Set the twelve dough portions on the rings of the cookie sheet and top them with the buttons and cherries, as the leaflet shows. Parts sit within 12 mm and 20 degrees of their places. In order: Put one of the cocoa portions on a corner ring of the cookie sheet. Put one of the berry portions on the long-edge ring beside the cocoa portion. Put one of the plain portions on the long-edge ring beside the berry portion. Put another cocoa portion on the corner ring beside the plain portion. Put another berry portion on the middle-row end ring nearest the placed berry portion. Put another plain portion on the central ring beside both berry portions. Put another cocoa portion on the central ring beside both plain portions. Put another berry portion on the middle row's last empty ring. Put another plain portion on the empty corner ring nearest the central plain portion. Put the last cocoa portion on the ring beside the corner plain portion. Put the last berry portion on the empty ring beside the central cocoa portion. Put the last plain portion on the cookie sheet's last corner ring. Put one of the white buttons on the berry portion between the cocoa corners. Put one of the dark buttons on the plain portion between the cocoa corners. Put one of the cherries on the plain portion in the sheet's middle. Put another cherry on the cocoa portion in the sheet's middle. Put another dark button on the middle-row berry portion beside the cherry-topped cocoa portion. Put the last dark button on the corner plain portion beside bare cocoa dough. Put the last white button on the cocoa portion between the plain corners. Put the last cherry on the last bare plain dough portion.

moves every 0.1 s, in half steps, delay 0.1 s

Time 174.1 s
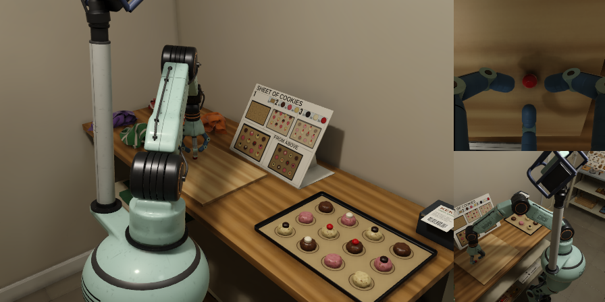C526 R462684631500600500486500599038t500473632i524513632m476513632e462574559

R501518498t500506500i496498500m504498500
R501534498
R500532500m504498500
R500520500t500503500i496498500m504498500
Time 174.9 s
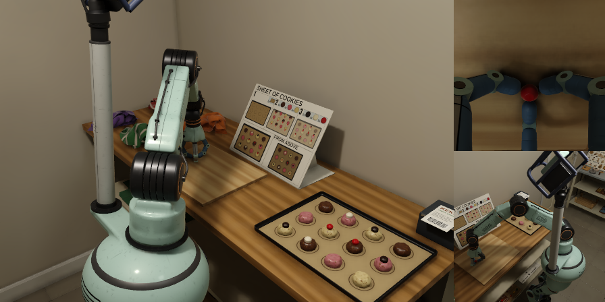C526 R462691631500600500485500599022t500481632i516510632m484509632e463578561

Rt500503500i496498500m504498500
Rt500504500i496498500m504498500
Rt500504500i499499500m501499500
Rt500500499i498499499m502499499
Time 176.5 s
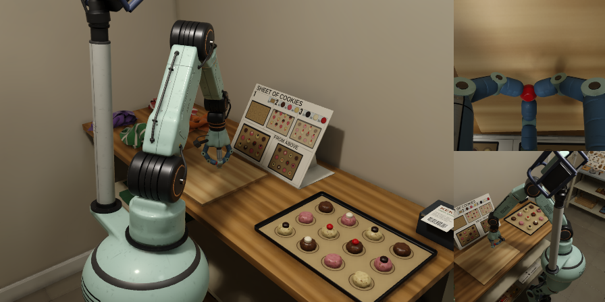C526 R490680591500600501485499599014t500484632i513507632m487507632e476552534

R564500408
R564500408500500500500
R563500407
R564500408
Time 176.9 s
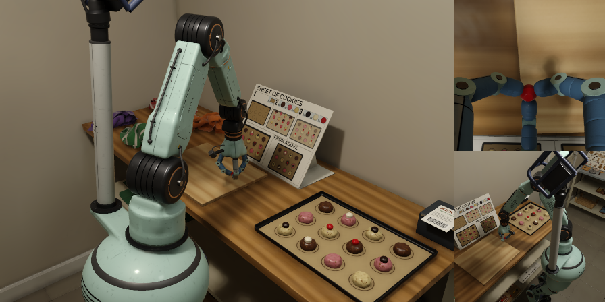C526 R504680570499600501485499599014t500484632i513507632m487507632e482547523

R563500409
R563500409
R564500408
R566500408
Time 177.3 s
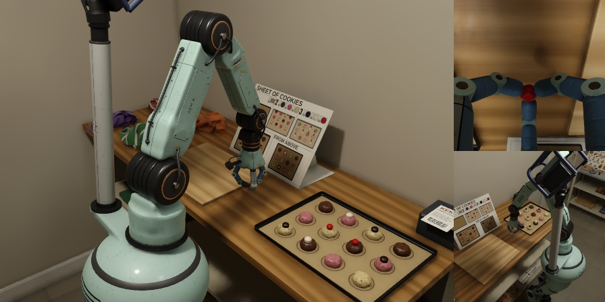C526 R519680550499600501485499599014t500484632i513507632m487507632e487544514

R563500409
R564500408
R563500409
R566502408
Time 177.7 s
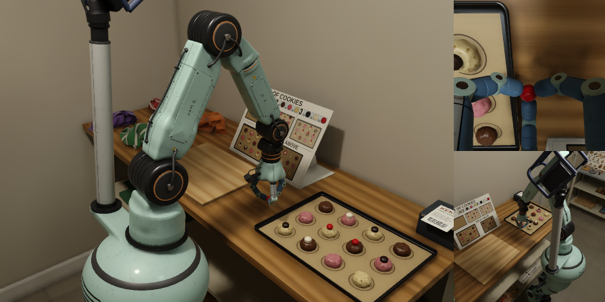C526 R534680527500600501485499599014t500484632i513507632m487507632e492544506

R566502408
R564500408
R567500407
R567502407
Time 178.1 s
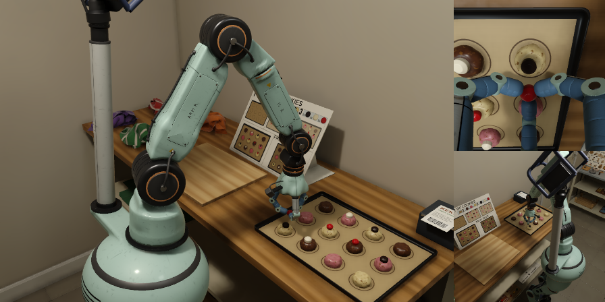C526 R547680509500600501485499599014t500484632i513507632m487507632e499545498

R567502407
R568500409
R566500408500500500500
R567502407
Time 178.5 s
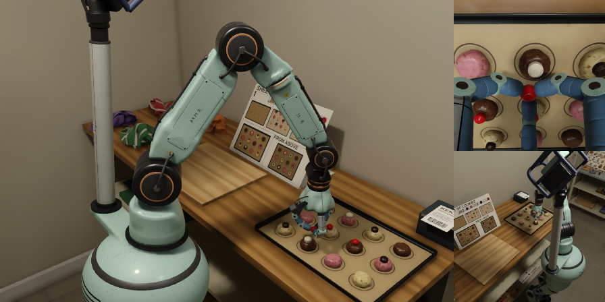C526 R561680489499600501485499599014t500484632i513507632m487507632e507549489

R566502408
R567502407
R565506410
R559518418
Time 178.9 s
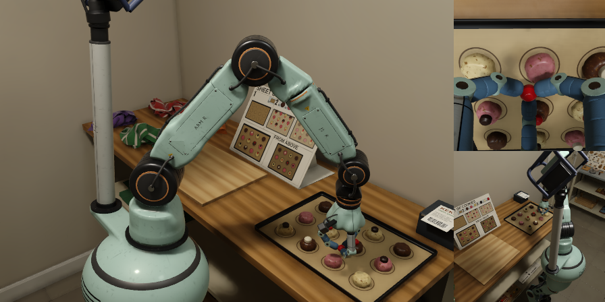C526 R575680469499600501485499599014t500484632i513507632m487507632e516556480

R550528429
R532536454
R515540481
R505526496
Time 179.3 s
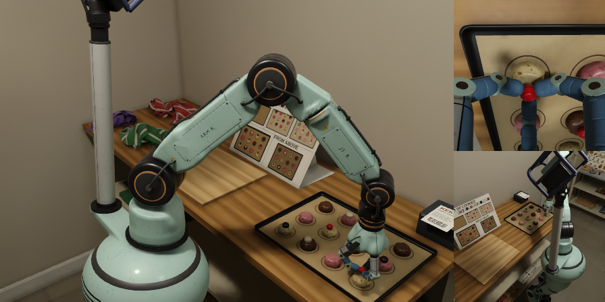C526 R583688458499600501485499599014t500484632i513507632m487507632e524564474

hold
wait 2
R500504500t500501500i498499499m502499499
Rt500500499i499500500m501500500
Rt500498500i502501500m498501500
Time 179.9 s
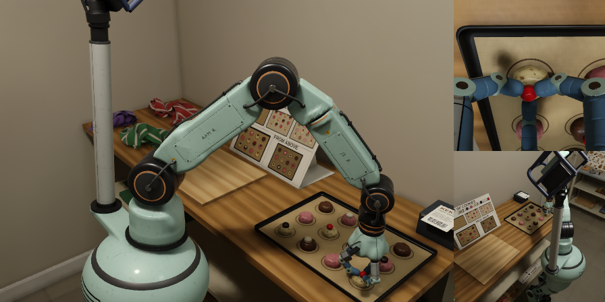C526 R583689458500600500485500599014t500484632i513507632m488507632e524564474

R499498502t500496500i504502500m496502500
R499486502t500489500i510506500m489506500
R500470500t500483504i521512508m479512508
R500448500t500478512i524514513m475514513
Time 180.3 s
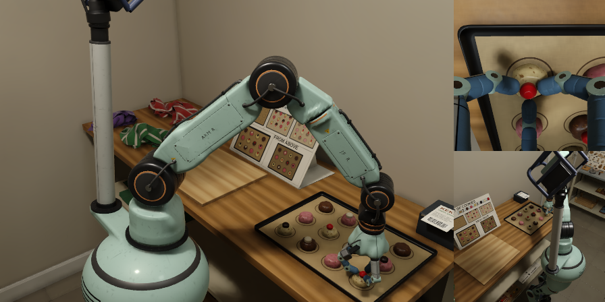C526 R583686458500600500485499599035t500473633i522513634m478512633e523563474

R499430502t500467514i532519513m467519513
R488418514t500465510i534520508m466520508
R478414527t500464505i531518503m469518503
R469418540t500477501
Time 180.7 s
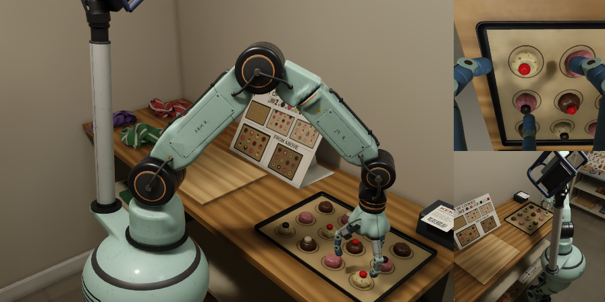C526 R580667462500600500485500599133t500428648i566538648m434538647e513553477

R461424550t500485499i510505499
R453430556m497502499
R451434560t500496499
R451440560
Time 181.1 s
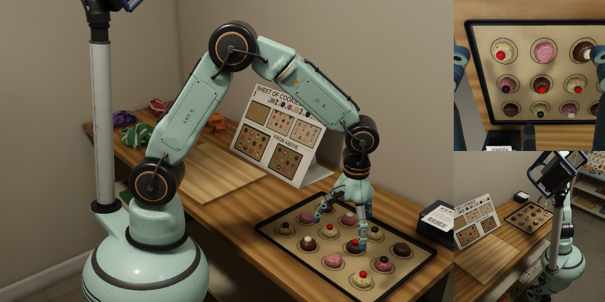C526 R571653473500600500485500599142t500418647i571541647m429541647e498543483

R452446558
R458456552
R469468540t500501500
R483484523
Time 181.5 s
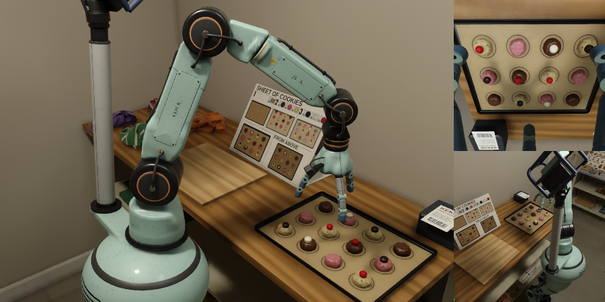C526 R561643484500600500485500599142t500418646i571541647m429541646e486538487

hold
R500500500
hold
hold
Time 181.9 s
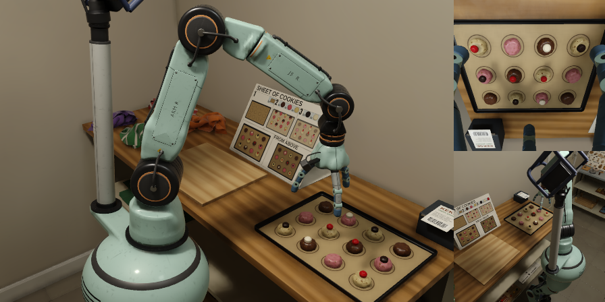C526 R561643485500600501485499599142t500418646i571541647m429541646e485538487

hold
hold
hold
hold
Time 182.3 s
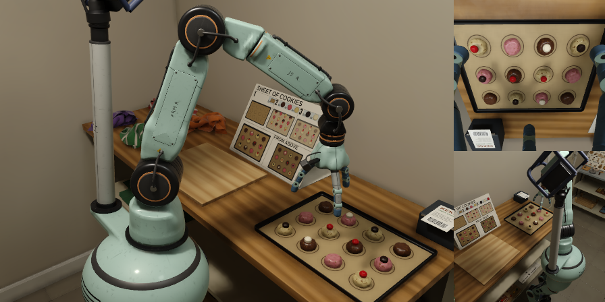C526 R561643485500600501485499599142t500418646i571541647m429541646e485538487

hold
hold
hold
hold
